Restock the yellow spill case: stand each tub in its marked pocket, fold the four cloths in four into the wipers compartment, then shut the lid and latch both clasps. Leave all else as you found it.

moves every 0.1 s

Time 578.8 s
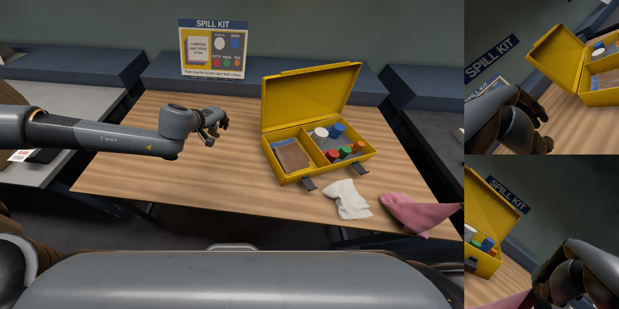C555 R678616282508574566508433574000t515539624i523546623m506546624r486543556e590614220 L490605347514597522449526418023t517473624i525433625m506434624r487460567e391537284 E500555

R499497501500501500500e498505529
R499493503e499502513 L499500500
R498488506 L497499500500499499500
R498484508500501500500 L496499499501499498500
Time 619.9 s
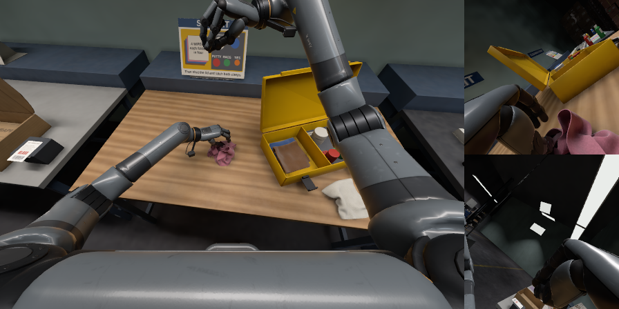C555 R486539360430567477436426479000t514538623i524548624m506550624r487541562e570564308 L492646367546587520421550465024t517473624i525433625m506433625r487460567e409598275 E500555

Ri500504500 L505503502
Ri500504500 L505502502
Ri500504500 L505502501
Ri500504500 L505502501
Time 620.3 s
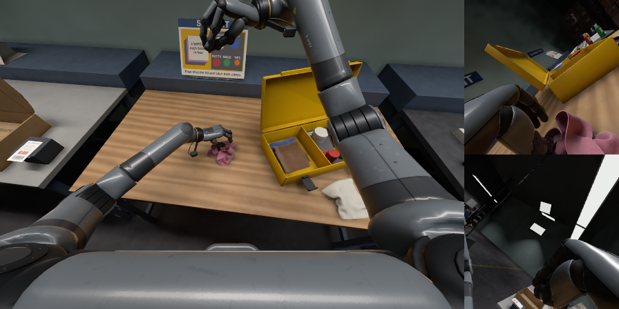C555 R486539360430567477436426479000t514538623i524548624m506550624r487541562e570564308 L493647368546587520420550465024t517473624i525433625m506433625r487460567e410599276 E500555

Ri500504500 L505501501
Ri500504500 L505500502
Ri500504500 L505501502
Ri500504500 L503501501
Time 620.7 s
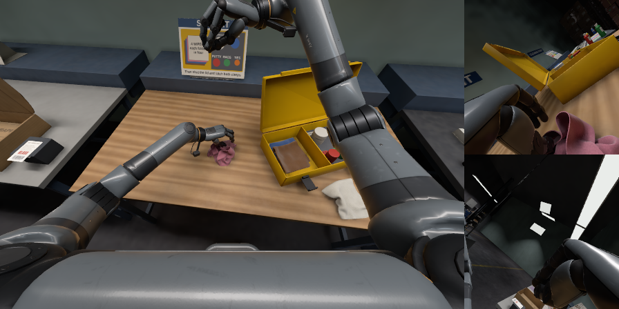C555 R486539360430567477436426479000t514538623i524548624m506550624r487541562e570564308 L496648369546587520420550465024t517473624i525433625m506433625r487460567e412599277 E500555

Ri500504500 L501500500
Ri500504500
Ri500504500
Ri500504500
Ri500504500 L501500500
Ri500504500 L502500500499501502500
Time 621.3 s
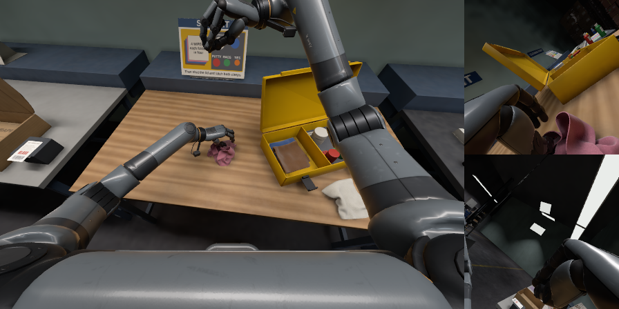C555 R486539360430567477436426479000t514538623i524548624m506550624r487541562e570564308 L496648369545587520420550465024t517473624i525433625m506433625r487460567e412599277 E500555

Ri500504500 L503500501498501504500
Ri500504500 L503500502498501505500
Ri500504500 L505500502498501505500
Ri500504500 L506501502498501505500
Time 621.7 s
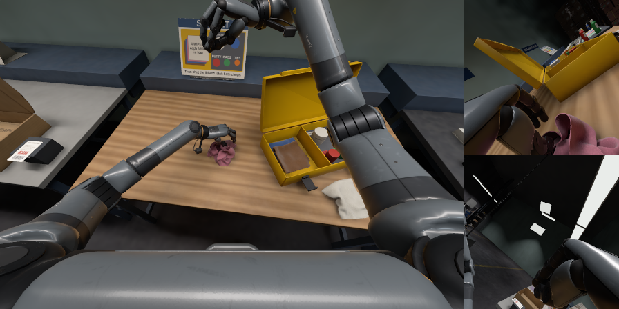C555 R486539360430567477436426479000t514538623i524548624m506550624r487541562e570564308 L498648369539590516416543465024t517473624i525433625m506433625r487460567e413597281 E500555

Ri500504500 L506502501499502505500e503492510
Ri500504500 L505502501499501504500
Ri500504500 L503501501499500503500
Ri500504500 L502500500
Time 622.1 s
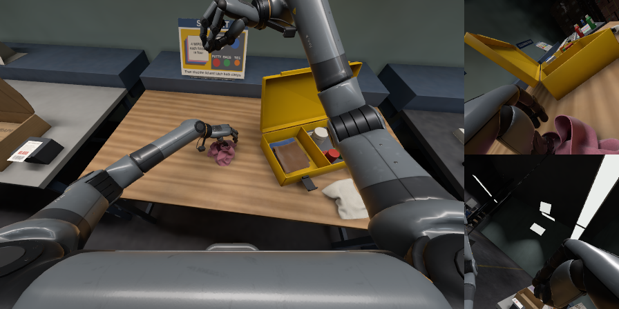C555 R486540360430567477436426479000t514538623i524548624m506550624r487541562e570564308 L499649370535593514414538466024t517473624i525433625m506433625r487460567e414595284 E500555

Ri500504500
Ri500504500
Ri500504500 L500500500
Ri500504500
Ri500504500 L500501500
Ri500504500 L501502499
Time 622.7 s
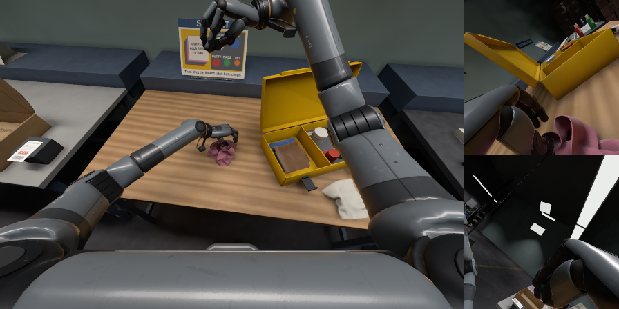C555 R486540360430567477436426479000t514538623i524548624m506550624r487541562e570564308 L500649370535593514414538466024t517473624i525433625m506433625r487460567e415595284 E500555

Ri500504500 L501503499
Ri500504500 L501504499
Ri500504500 L501504499
Ri500504500 L501504499
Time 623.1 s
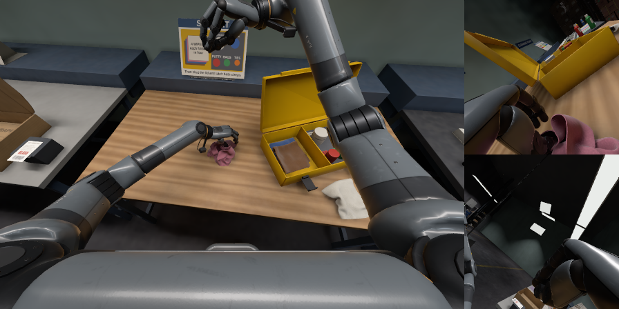C555 R486540360430567477436426479000t514538623i524548624m506550624r487541562e570564308 L500651369535593514414538466024t517473624i525433625m506433625r487460567e415595284 E500555

Ri500504500 L500503500
Ri500504500
Ri500504500
Ri500504500
Ri500504500
Ri500504500 Lt500495500i500505500m500505500
Ri500504500 Lt500494500
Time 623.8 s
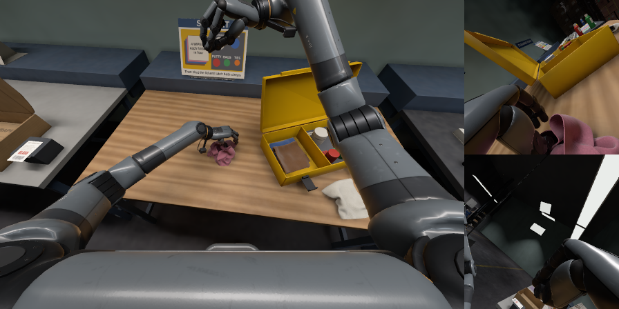C555 R486540360430567477436426479000t514538623i524548624m506550624r487541562e570564308 L500652370535593514414538466022t517472624i525434625m506434625r487460567e416596284 E500555

Ri500504500 Li499505500m500505500
Ri500504500 Lt500495500i499506500m500505500
Ri500504500 Lt500495500m500505500
Ri500504500 Lt500495500i499506500m500505500
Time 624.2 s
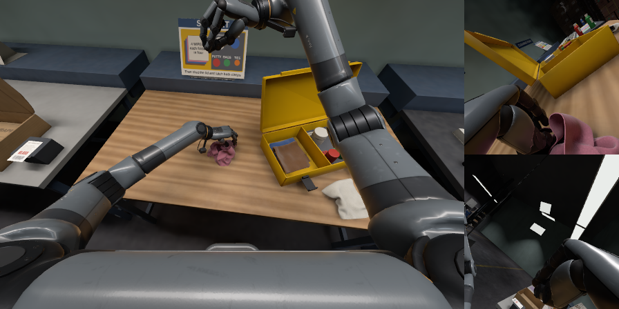C555 R486540360430567477436426479000t514538623i524548624m506550624r487541562e570564308 L500652370535593514414538466009t517466624i525440625m506440625r487460567e416596284 E500555

Ri500504500 Lt500495500i499506500m500506500
Ri500504500 Lt500495500i499506500m500506500
Ri500504500 Lt500495500i499507500m500506500
Ri500504500 Lt500493499i499507498m500506499
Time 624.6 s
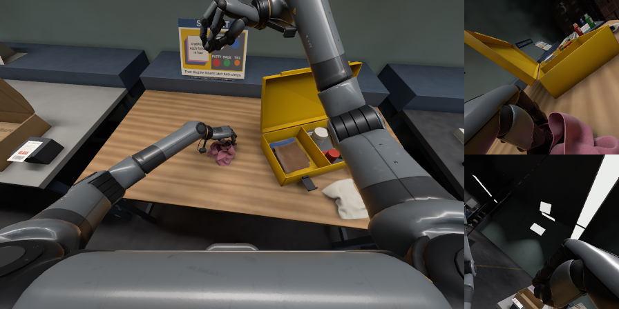C555 R486540360430567477436426479000t514538623i524548624m506550624r487541562e570564308 L500652370535593514414538466000t517462625i524446626m506446625r487460567e416596284 E500555

Ri500504500 Lt500493498i500505498m500503498
Ri500504500 Lt501485495i499508497m500507496r500500498
Ri500504500 Lt502478492i499510496m500510494r500500497
Ri500504500 Lt502475492i499511496m500511495r500500497
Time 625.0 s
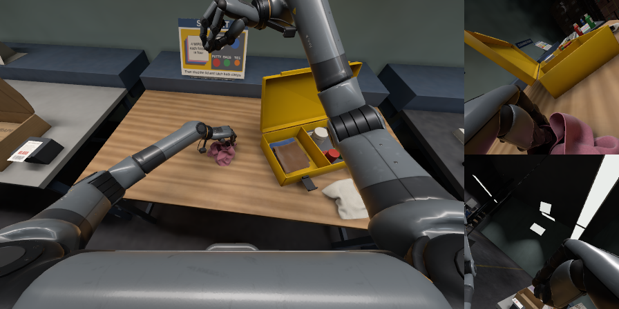C555 R486540360430567477436426479000t514538623i524548624m506550624r487541562e570564308 L500652370535593514414538466000t517463625i524449625m506448625r487460565e416596284 E500555

Ri500504500 Lr500500497
Ri500504500 Lr500500497
Ri500504500 Lt502476491i499513495m500511494r500500497
Ri500504500 Lr500500497
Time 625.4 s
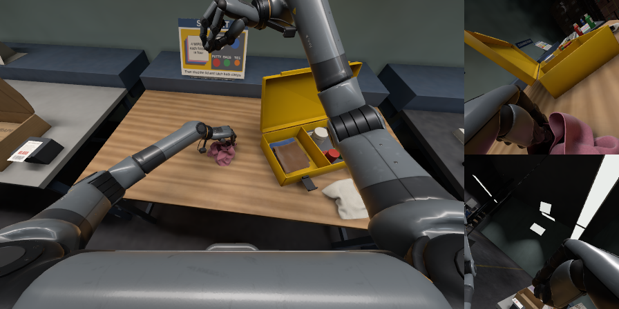C555 R486540360430567477436426479000t514538623i524548624m506550624r487541562e570564308 L500652370535593514414538466000t517462625i524447626m506448626r487460560e416596284 E500555

Ri500504500 Lr500500497
Ri500504500
Ri500504500 Lr500499498
R502500500500501500500i500505501 L500498500
R505502499500502500500t501496500i501512502m500506500r500500501 L499494500r500499499
R510504497500504499500t501488501i502518502m500515501r500500504 L499489500r500499499
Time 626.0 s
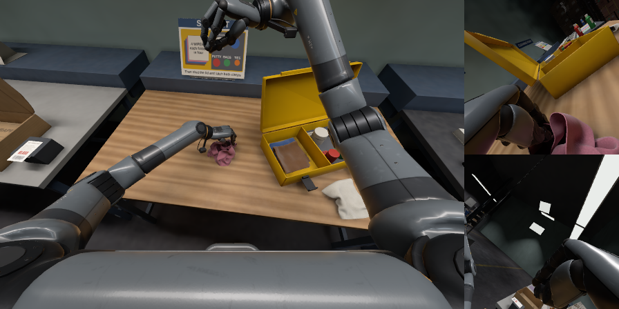C555 R487540360429567478436426480000t515538623i524550625m506551624r487541562e571565307 L500651370535593514414538466000t517462625i524447626m506448626r487459557e415595284 E500555

R516506495500507498500t501485501i502519501m500517501r500499505 L499486499r500499499
R523509493500509497500e531514486 L499485499r500499499
R529512492500511497500t501495500i501507499e538516480 L499485500
R532514491500513497500 L499484500
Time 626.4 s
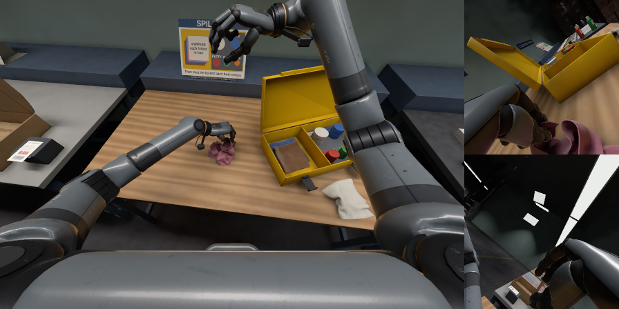C555 R496544358430570487431429489028t516524623i525569626m506568625r487540567e583571302 L499645370535593514414538466000t517462625i524447626m506448626r486457556e413593284 E500555

R533515490500514496500t501500500i500501499 L498485500
R533515490500514496500i500500499 L497485500
R532516490499514497500 L497485499
R530516491498514498500t500501500i500499500 L497485499500499499500
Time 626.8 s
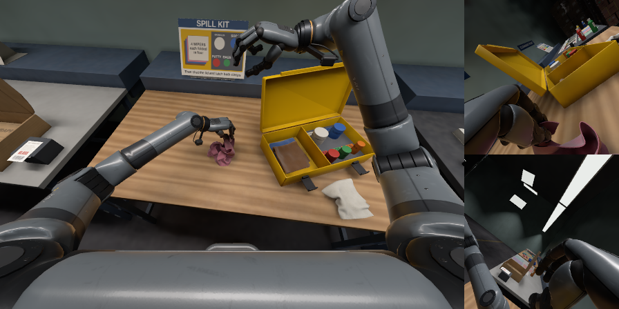C555 R511551354432573502427432505028t516524623i526569624m506568625r487540567e600577289 L498638370535593514414538466000t517462625i524447626m506448626r486457556e410591284 E500555

R527517492498515500500 L496485500501498499500
R521517493497514502500e525509466 L495485500501498499500
R515517495495513504500 L495484500501498498500
R509516498494512506500 L493483500501497498500
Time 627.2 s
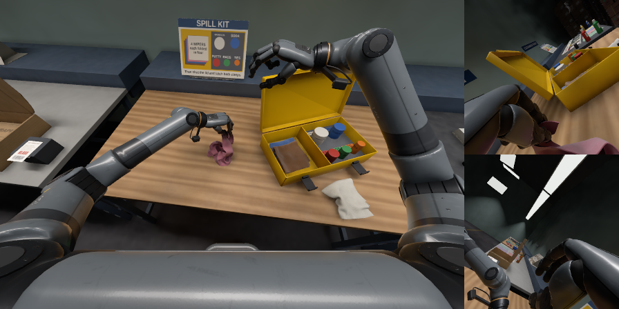C555 R520558352432572513432431524027t517525623i525569625m506568625r487540567e610581274 L496631370536592517416540464000t517462625i524447626m506448626r486457556e407590283 E500555

R504515499493510508500 L491478500501495497500
R501515499493509510500 L490473500502494496500
R500514499494510510500 L489471500502494496500e485491492
R500514500494510510500 L489470500502494497500
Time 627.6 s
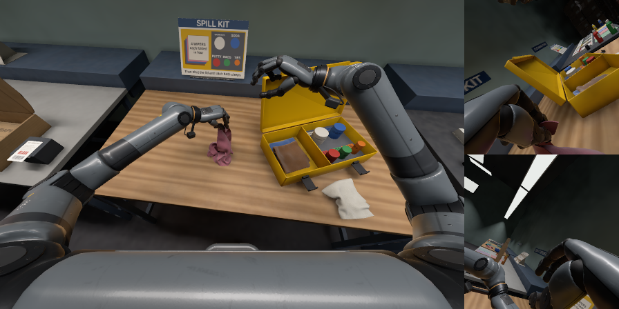C555 R521564352425564517446426540027t517525623i525569625m506568625r487540567e613587265 L492620370539589522421545458000t517462625i524447626m506448626r486457556e401587279 E500555

R500515500493510509500 L489469499502494497500
R499515500493509509500 L489470499502494496500
R499514500493509510500 L488470500502494496500
R499514500493510510500 L488470500502494497500
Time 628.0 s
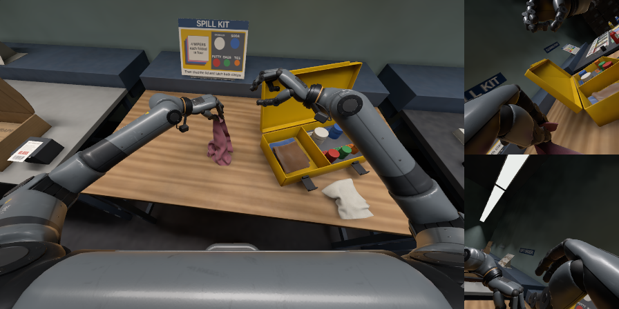C555 R521570352419555522464424555027t517525623i525569625m506568625r487540567e613591257 L488607370542586528428550453000t517462625i524447626m506448626r486457556e396584276 E500555

R499515500493510509500 L489469500502494497500
R500515499494510509500 L489470500502494497500
R500514499494510510500 L489470500502493497500
R498513499494509510500 L488470500502493497500
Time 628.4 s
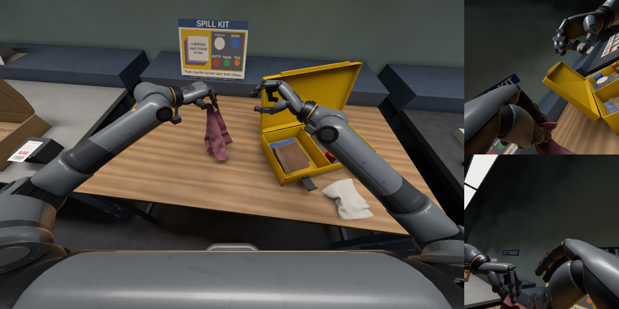C555 R521575352416547528481426565027t517525623i525569625m506568625r487540567e613594250 L483595370543584534434554449000t517462625i524447626m506448625r486457556e392583272 E500555

R498514499493509510500 L488470500502493498500
R499515500493510510500 L488470500502492498500
R499514500493511510500 L488469500502492498500
R499514500493510509500 L488469500502492498500
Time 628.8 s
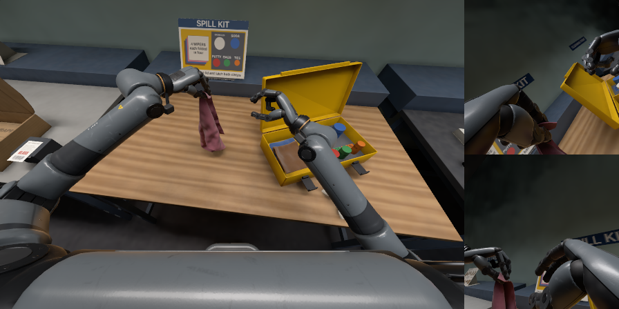C555 R520582352414536537504434575027t517525623i525569625m506568625r487540567e595612240 L478580370541581542443559443000t517462625i524447626m506448625r486457556e390582270 E500555

R500514499494510509500 L489468500503492498500
R500514499494510509500 L488468500502491499500
R499514500493510510500 L488467500502491499500
R498514500493510510500e455510480 L488467500503492498500
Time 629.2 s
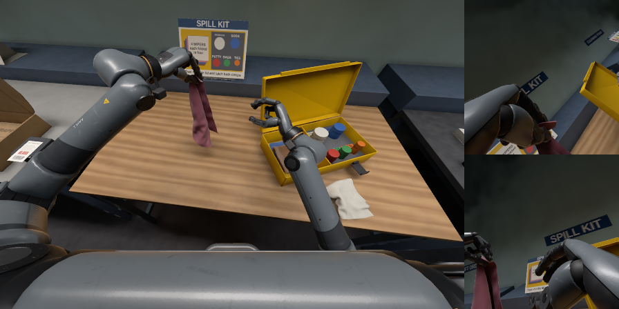C555 R520587352416529545522442578027t517525623i525569625m506568625r487540567e574621230 L473567371537579548450561438000t517462625i524447626m506448625r486457556e390581270 E500555

R498514500493510509500e461505482 L488468500502492498500
R499514499493509509500e461502483 L488468500502491498500
R499513499494509509500e461499484 L489467500502491499500
R499512500494509508500e465498486 L489469500502492499500
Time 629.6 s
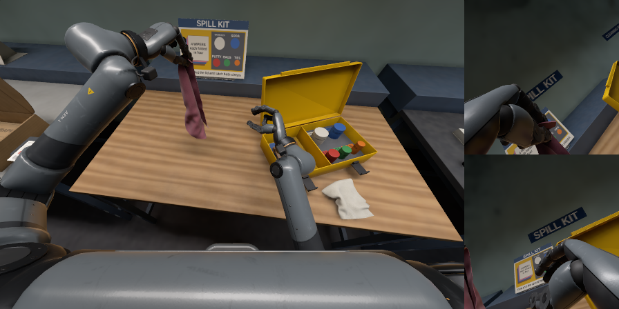C555 R520593353420521555543456579027t517525623i525569625m506568625r487540567e557622222 L467552371532576556461565434000t517462625i524447626m506448625r486457556e390579272 E500555

R499510500495507507500 L490472500502493499500
R499508500496505506500 L492478500502494499500
R499506500498504504500e484497494 L495484500501495499500
R499503500499503502500e492498496 L497490500
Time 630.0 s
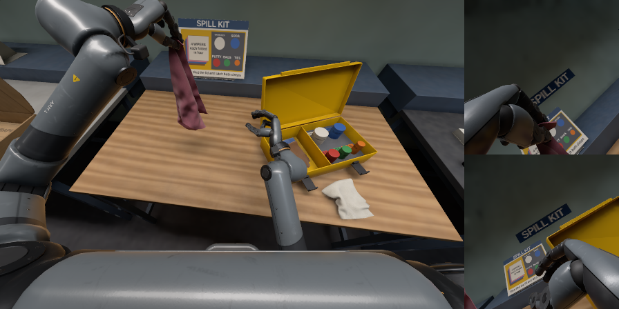C555 R520597353423518561553465577027t517525623i525569625m506568625r487540567e547621218 L463542371528574561469567433000t517462625i524447626m506448625r486457556e390576275 E500555

R500501499499501501500 L499495500501499500500
hold
hold
hold
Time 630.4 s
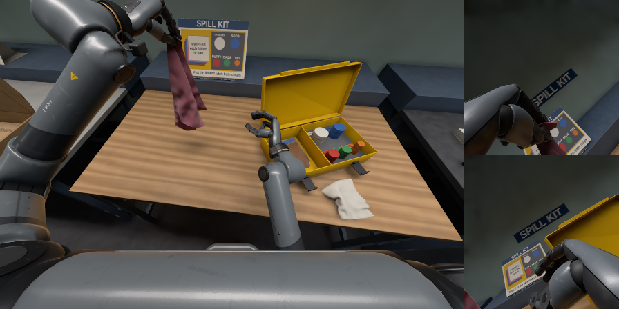C555 R520597353423518562554466577027t517525623i525569625m506568625r487540567e546620218 L463540371528574561469567433000t517462625i524447626m506448625r486457556e390575275 E500555

hold
hold
hold
hold
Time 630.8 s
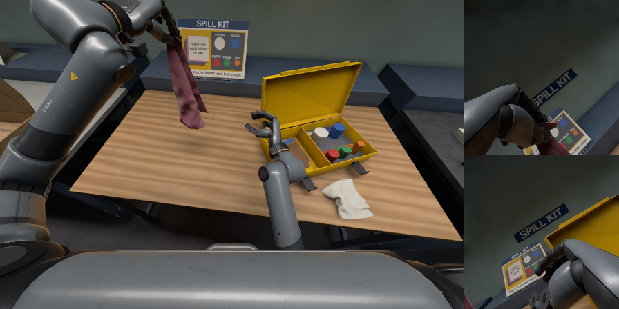C555 R520597353423518562554466577027t517525623i525569625m506568625r487540567e546620218 L463540371528574561469567433000t517462625i524447626m506448625r486457556e390575275 E500555

hold
hold
hold
hold
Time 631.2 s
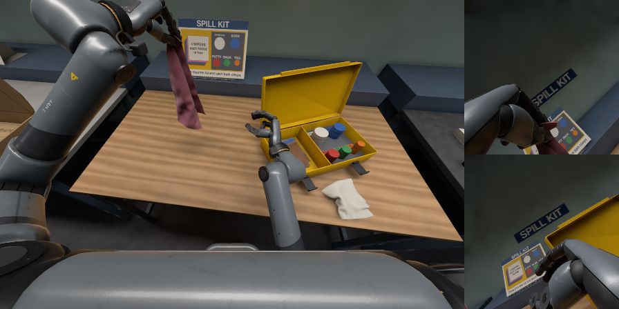C555 R520597353423518562554466577027t517525623i525569625m506568625r487540567e546620218 L463540371528574561469567433000t517462625i524447626m506448625r486457556e390575275 E500555

hold
hold
hold
hold
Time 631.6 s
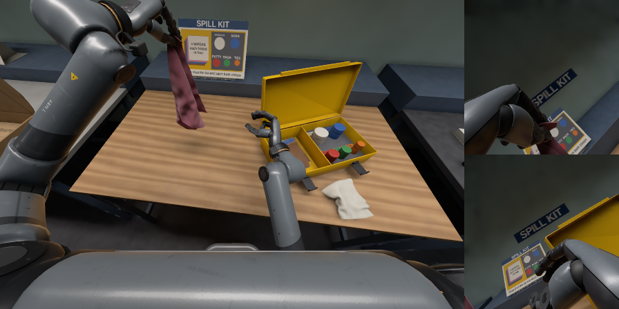C555 R520597353423518562554466577027t517525623i525569625m506568625r487540567e546620218 L463540371528574561469567433000t517462625i524447626m506448625r486457556e390575275 E500555

hold
hold
hold
hold
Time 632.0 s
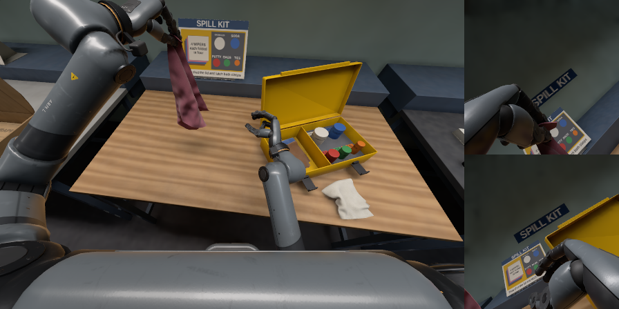C555 R520597353423518562554466577027t517525623i525569625m506568625r487540567e546620218 L463540371528574561469567433000t517462625i524447626m506448625r486457556e390575275 E500555

hold
hold
hold
hold
